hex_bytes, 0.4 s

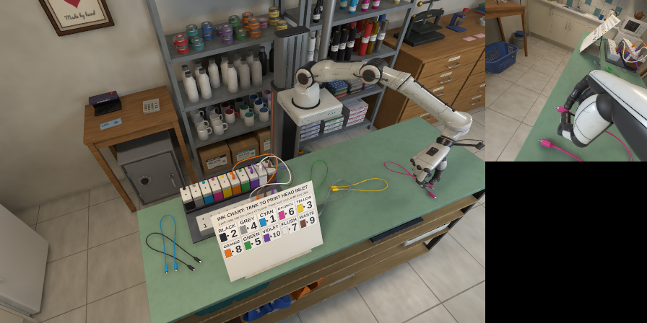R 766 1020 756, 12 95 -30, -94 1 -35, 0, tips 24 53 154, 26 79 156, 9 63 89, -14 60 80, -31 59 72. Base. Camera 1960, -5 73 69, 100 7 0

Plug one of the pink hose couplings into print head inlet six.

7F76953EE8FE84293CFFF800800800800800800800800800800800800800800800800800800
